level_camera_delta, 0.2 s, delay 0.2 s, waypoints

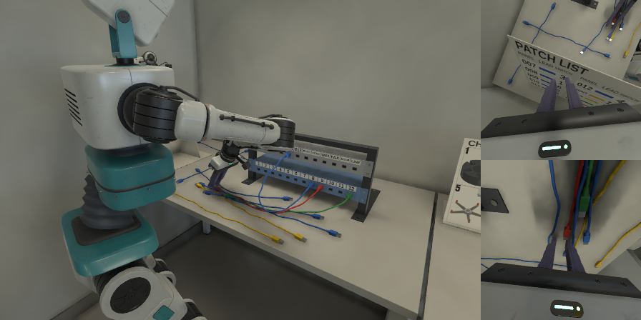R -113 512 1025, -38 87 33, -65 0 -76, 23. L -350 261 1354, 34 94 -4, -11 0 -99, 23. Base. Camera 530, 0 36 93, 100 0 0

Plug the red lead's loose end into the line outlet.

R505500490 L500499500 B500500500
